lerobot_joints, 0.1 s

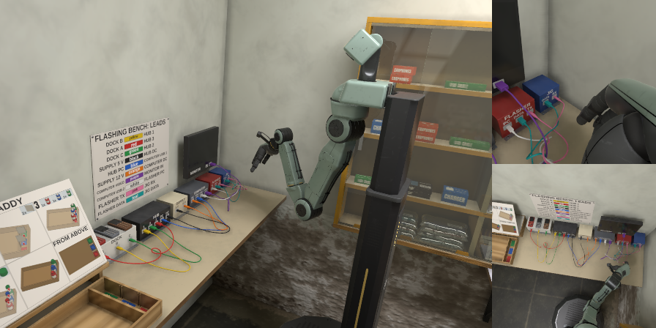R joints 19 12 140 -9 -107 47, 546 -151 236, 41 22 -88, 47 -88 0, 72, tips 22 -6 149, 19 119 150, 8 53 90, -14 48 80. Torso joints 604. Base. Camera -286 1391 817, 47 -83 -31, -85 -51 7
{"j1.pos": 18.6, "j2.pos": 11.7, "j3.pos": 140.2, "j4.pos": -8.6, "j5.pos": -107.2, "j6.pos": 47.1, "grip.pos": 63, "thumb_x.pos": 22.0, "thumb_y.pos": -5.7, "thumb_z.pos": 148.6, "index_x.pos": 19.4, "index_y.pos": 119.0, "index_z.pos": 149.8, "middle_x.pos": 8.2, "middle_y.pos": 52.6, "middle_z.pos": 89.5, "ring_x.pos": -13.6, "ring_y.pos": 48.1, "ring_z.pos": 79.8, "t1.pos": 603.7, "forward.pos": 0.0, "left.pos": 0.0, "turn_left.pos": 0.0}

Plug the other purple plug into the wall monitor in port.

{"j1.pos": 18.6, "j2.pos": 11.7, "j3.pos": 140.2, "j4.pos": -8.6, "j5.pos": -107.2, "j6.pos": 47.1, "grip.pos": 70, "thumb_x.pos": 19.1, "thumb_y.pos": -13.2, "thumb_z.pos": 146.9, "index_x.pos": 19.5, "index_y.pos": 124.9, "index_z.pos": 148.1, "middle_x.pos": 7.4, "middle_y.pos": 52.3, "middle_z.pos": 89.4, "ring_x.pos": -13.6, "ring_y.pos": 48.3, "ring_z.pos": 79.6, "t1.pos": 603.7, "forward.pos": 0.1, "left.pos": 0.0, "turn_left.pos": 0.0}
